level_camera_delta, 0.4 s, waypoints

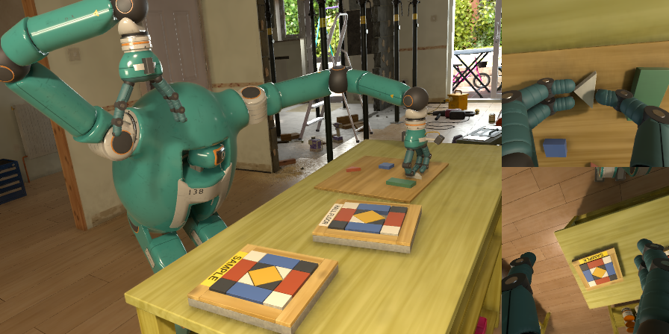R -231 142 895, 0 100 0, 77 0 64, 126, tips 0 -75 146, 12 74 147, -12 74 147. L 469 448 1259, 0 100 0, -72 0 -69, 23, tips 0 21 129, 12 -20 131, -12 -20 130. Base. Camera 468, -3 28 96, 99 10 0

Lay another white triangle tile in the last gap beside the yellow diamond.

R500499500500500500500 L500503500500500500495t500497500i500505500m500504500 B500501500
